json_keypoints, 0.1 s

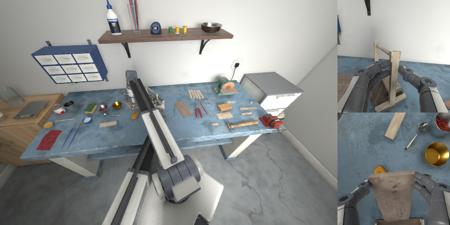R 669 -401 113, 9 28 -96, 98 -22 3, 85, tips 0 -54 146, 12 48 147, -12 49 147. L 544 -590 114, 76 -65 -2, -65 -76 1, 15, tips 0 17 146, 12 -15 147, -12 -15 147. Camera 10 -64 750, 41 -53 -74, -79 -61 0
{"right": {"points": [658.8, -434.7, 227.8, 618.4, -390.1, 111.5, 720.6, -412.8, 114.5], "thumb": [0.0, -53.5, 145.9], "index": [11.5, 48.1, 146.9], "middle": [-11.5, 48.7, 146.7]}, "left": {"points": [452.9, -511.4, 116.7, 532.5, -602.8, 114.5, 555.3, -576.3, 114.2], "thumb": [0.0, 16.8, 145.9], "index": [11.5, -15.1, 147.2], "middle": [-11.5, -15.5, 147.3]}}

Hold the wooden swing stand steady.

{"right": {"points": [658.7, -434.7, 228.1, 625.6, -391.8, 112.0, 713.2, -411.3, 114.6], "thumb": [0.0, -25.4, 143.9], "index": [11.5, 26.1, 144.8], "middle": [-11.5, 25.7, 144.5]}, "left": {"points": [452.7, -511.5, 116.6, 537.2, -597.3, 114.4, 550.2, -582.1, 114.2], "thumb": [0.0, 3.8, 139.9], "index": [11.5, -4.1, 142.2], "middle": [-11.5, -4.5, 142.3]}}
